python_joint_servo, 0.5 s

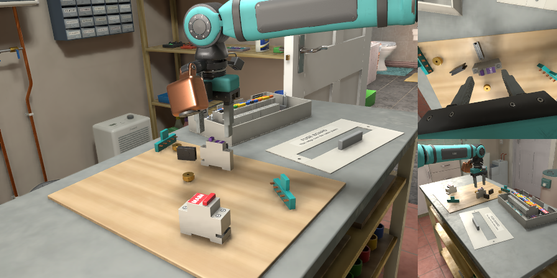R joints -20 16 80 0 84 -83, 777 254 102, 0 0 -100, -98 -21 0, 61. Base. Camera 236 829 377, 65 -67 -35, -73 -68 -6
arm.servo_j([-0.341, 0.276, 1.395, 0.000, 1.466, -1.441])
arm.gripper.move(0.061)
base.move(0.000, 0.000, 0.000)

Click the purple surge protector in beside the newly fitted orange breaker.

arm.servo_j([-0.338, 0.274, 1.406, 0.001, 1.456, -1.444])
